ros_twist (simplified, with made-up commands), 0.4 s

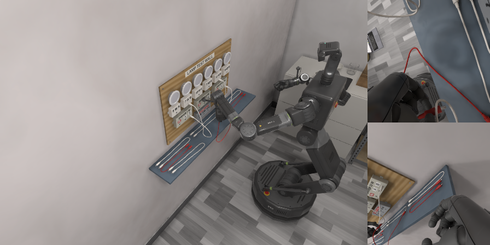R 316 -203 1007, 7 100 -6, 94 -8 -33, 9, tips 17 30 106, 18 64 107, 6 44 74, -10 41 66, -22 39 60. L 494 300 981, 6 -71 -70, 36 -64 68, 0, tips 17 -34 107, 19 -53 110, 7 -45 63, -10 -44 56, -22 -42 51. Base. Camera -178 1452 2149, 49 -54 -68, -77 -64 -5

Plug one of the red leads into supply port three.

right_twist: {linear: {x: 0.000, y: 0.000, z: 0.000}, angular: {x: 0.00, y: 0.00, z: 0.00}}
right_gripper: {position: 0.009}
right_thumb: {thumb_x: 0.000, thumb_y: 0.000, thumb_z: 0.000}
right_index: {index_x: 0.000, index_y: 0.000, index_z: 0.000}
right_middle: {middle_x: 0.000, middle_y: 0.000, middle_z: 0.000}
right_ring: {ring_x: 0.000, ring_y: 0.000, ring_z: 0.000}
right_little: {little_x: 0.000, little_y: 0.000, little_z: 0.000}
left_twist: {linear: {x: -0.002, y: 0.000, z: 0.000}, angular: {x: 0.00, y: 0.01, z: 0.00}}
left_gripper: {position: 0.000}
left_thumb: {thumb_x: -0.003, thumb_y: 0.018, thumb_z: 0.014}
left_index: {index_x: -0.003, index_y: -0.016, index_z: 0.016}
left_middle: {middle_x: 0.000, middle_y: -0.003, middle_z: -0.003}
left_ring: {ring_x: 0.000, ring_y: 0.000, ring_z: 0.000}
left_little: {little_x: -0.001, little_y: 0.000, little_z: -0.003}
cmd_vel: {linear: {x: 0.000, y: 0.000}, angular: {z: 0.000}}
